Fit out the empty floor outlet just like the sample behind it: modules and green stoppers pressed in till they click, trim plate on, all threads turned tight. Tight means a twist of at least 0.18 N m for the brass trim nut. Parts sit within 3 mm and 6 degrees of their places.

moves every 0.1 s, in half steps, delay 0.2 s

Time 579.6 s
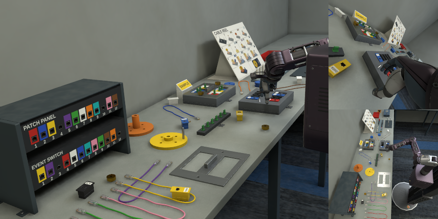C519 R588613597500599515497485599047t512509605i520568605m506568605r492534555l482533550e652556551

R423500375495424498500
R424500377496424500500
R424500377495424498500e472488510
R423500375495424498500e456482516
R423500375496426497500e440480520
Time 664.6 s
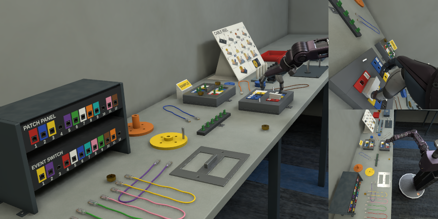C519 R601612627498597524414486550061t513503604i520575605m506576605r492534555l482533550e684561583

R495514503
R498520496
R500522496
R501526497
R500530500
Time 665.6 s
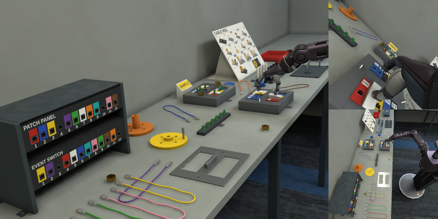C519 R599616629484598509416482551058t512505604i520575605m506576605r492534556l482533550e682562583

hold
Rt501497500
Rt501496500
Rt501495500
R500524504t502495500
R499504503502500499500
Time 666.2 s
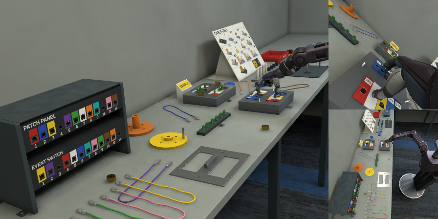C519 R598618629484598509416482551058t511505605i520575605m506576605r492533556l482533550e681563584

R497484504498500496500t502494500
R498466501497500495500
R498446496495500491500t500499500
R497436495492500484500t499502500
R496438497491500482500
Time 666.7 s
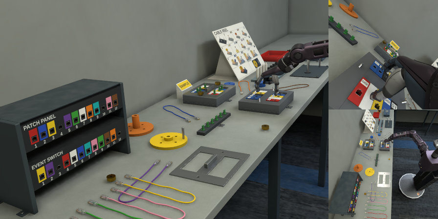C519 R598614630488599507415486551063t513500605i520575605m506576605r492533556l482533550e682562584

R496448497492498484500t499502500
R499464498494500489500
hold
R499494498
hold
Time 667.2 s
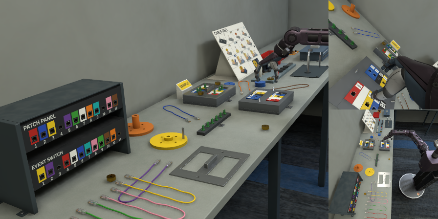C519 R598602630500600500414499552061t512502605i520575605m506576605r492533556l482533550e677561585

hold
hold
hold
hold
R501502497
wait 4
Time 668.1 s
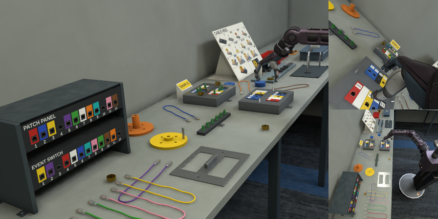C519 R598602630500600500415500552061t512502605i520575605m506576605r492533556l482533550e677561585

Rt500499500i499502500m499495499
Rt500495500i497507500m499481492
Rt500490499i495511499m499465474
Rt500489499i494511499m500467463
Rm501481470
Rm501494484
Rt500498500m500498494
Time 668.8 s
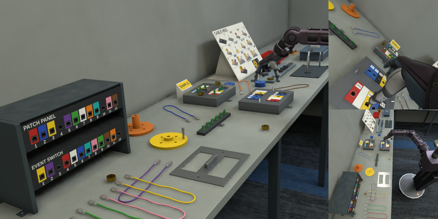C519 R598602630500600500415500552059t512492604i514587604m505539575r492533556l482533550e677561585

Rm500500495
hold
hold
hold
hold
hold
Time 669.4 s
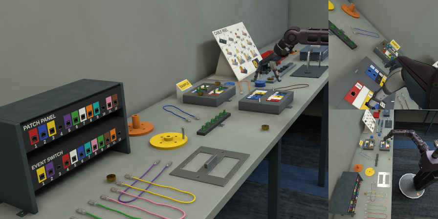C519 R598602630500600500415500552061t512489603i513589604m505537562r492533556l482533550e677561585

R480490488t501511502i500485502e486494503
R456482476t501514502i500483502e469494505
R421482460t500512501i500485501e443498507
R397488450i500490499e420504506
R376494441500502500500t500504499i500490500e403502501
R370502437t500503498i500488500
R369520435t500508499i500490500
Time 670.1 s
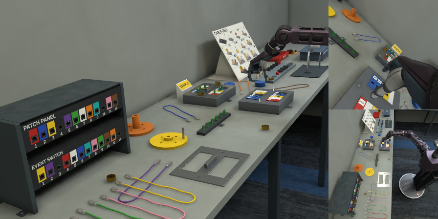C519 R585600624500600500415500552037t513504606i513571605m505537562r492533556l482533550e667560586

R379542441502502499500t500510500i500494500
R405570453t500511500i500497500
R435588466t500511500
R468584483501500502500t500505499i500492498
R489564492t500503500i500499500
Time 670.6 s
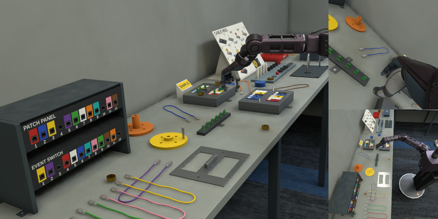C519 R555607610501600500415501553021t513514605i513558606m505537562r492533556l482533550e641563582

R501534497t500506499i500493499
Rt501516496i502486495m500500498r500500498l500500498
R501500497t500502500i500499500m500500501r500501500l500499500
Rt499497501i499508501m500500501
Rt499492502r500500501l500500501
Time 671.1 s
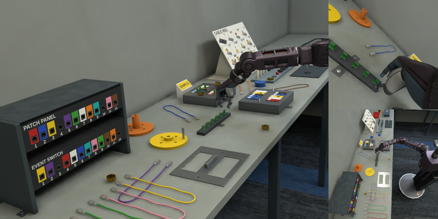C519 R551621608500600500415500553006t513525603i513549604m505537562r492533555l482533550e636570580

Ri499506501
hold
R504496498
hold
hold
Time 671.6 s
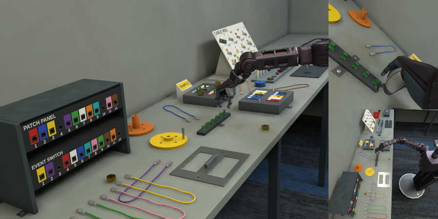C519 R551620608500600500415500553013t512522604i513557605m505537563r492534556l482533550e636570580

hold
R499510498t500505500i500496500
R499522498
R499530498t500505500i500495500
R499524498t500504500i500495500
R501514497t500504500i500495500
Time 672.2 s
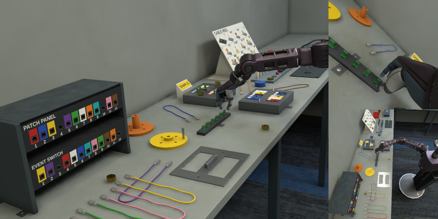C519 R551623608500600500415500553007t512525604i513554605m505537563r492534555l482533550e636571579

Rt500504500i501495500
Rt500504500i501495500
Rt500504500i501495500
R501498497t500504500i500495500
Ri500497500
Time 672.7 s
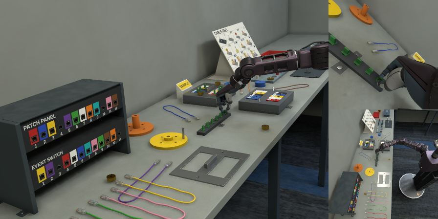C519 R551626608500600500415500553000t513531604i514547606m505537563r492534555l482533550e636572579

Rt501504499i501495498m500500499
R501496497t501507497i502492496m500500497r500500497l501500498
R501476497
R502448499t501509497i501491497m500500497e504472507
R507418501498502501500m500500497r500500498l500500498
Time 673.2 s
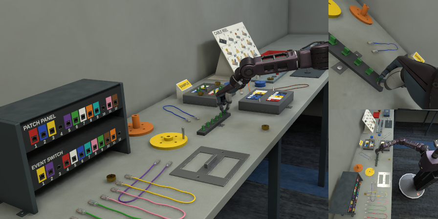C519 R551626608500600500415500553000t513532604i514544605m505537561r492534554l482533549e636572579

R519408510r500500498
R553432540501504502500m500500497r500500498l500500498
R586468574502506504500
R610494594502508504500m500500498r500500498l500501498
R614500596502508504500
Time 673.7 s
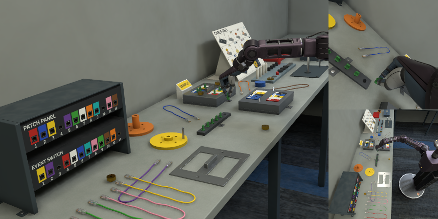C519 R557609613499600500416499555000t512532604i514544606m505537557r492534551l482533546e640565582

R613500595504508503500
R610500594503508501500
R602504587501508502500m500501499r499501499l500501499
R589510575501506502500
R564522553503504501500e519498501
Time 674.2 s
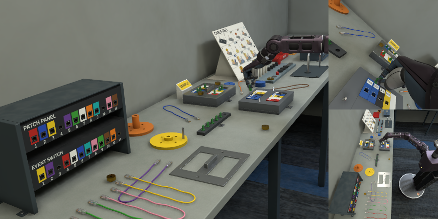C519 R584609637497600502420496560000t512532604i514544606m505537555r492534549l482534545e659565585

R534530527503502501500e505502502
R514522509e504506498
hold
R501500497
hold
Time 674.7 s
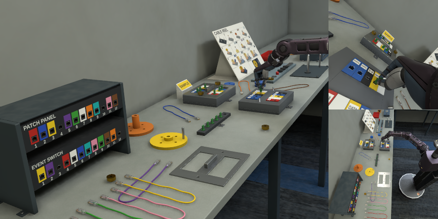C519 R596614647496600503422495562000t512532604i514544606m505538554r491534548l482535544e664565585

hold
hold
hold
R498498496
hold
R498500496
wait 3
R503496496502502504500
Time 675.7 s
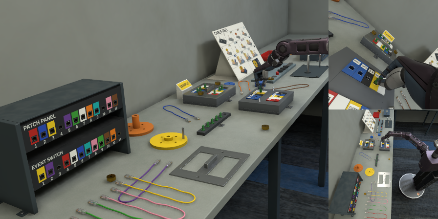C519 R595615647496600503422495562000t512532604i514544606m505538554r491534548l482535544e664566585

R504496495504502507500
R504498495504502507500
R503502496
R500504496
R498506496
R499506498
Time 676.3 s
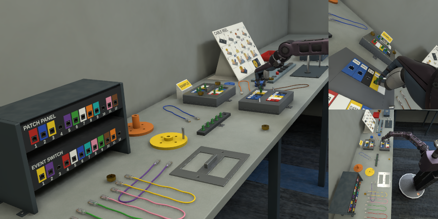C519 R596615647492600505423491563000t512532604i514544606m505538554r491534548l482535544e667566585

R501506497
hold
hold
hold
R501502497t502511496i502489496r500501500
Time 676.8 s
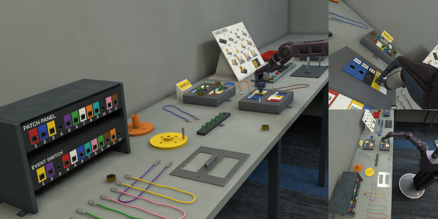C519 R596616646492600505423491563000t512532604i514544606m505538554r491534548l482535544e666566585

R499506498t503520492i504480491l500499501
R499514498t504529485i506471483
R500518496m500500499r500501499l500500499
R500520496t505528485
R501524497
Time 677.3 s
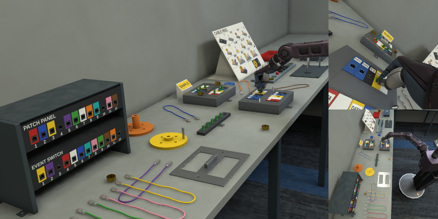C519 R596618647492600505423491563000t512533604i514544606m505538554r491535549l482534544e666567585

R501524497t506527486m500500499
R501522497
R499510498
R499498498
R499492498
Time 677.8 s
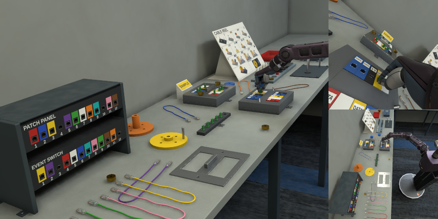C519 R596618646491599506423489563000t511535603i514544606m505538553r491536548l481535543e666567585

R501488497
hold
hold
hold
hold
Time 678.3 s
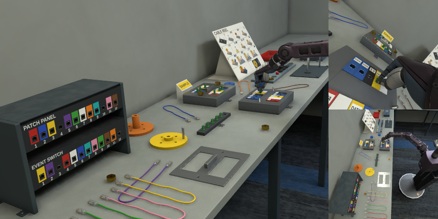C519 R596617647492600505423491563000t512534604i514544606m505538553r491536548l481535543e666567585

hold
hold
hold
R503496496
hold
hold
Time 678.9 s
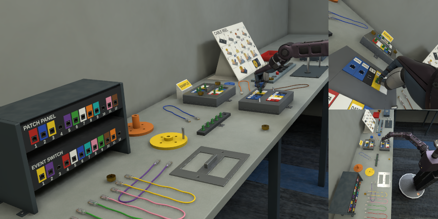C519 R596617647492600505423491563000t512534604i514544606m505538553r491536548l481535543e666566585

Rt504527486r500500499
hold
hold
R501502497
R501506497
